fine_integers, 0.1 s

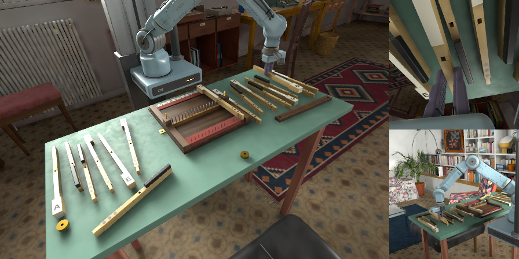R 478 390 61, 0 0 -100, -12 -99 0, 11. Base. Camera 1089 -361 479, -68 37 -63, 53 85 -8
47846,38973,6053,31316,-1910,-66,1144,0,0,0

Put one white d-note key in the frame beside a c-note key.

48567,36135,8149,30810,-5965,-71,0,-1,-12,1
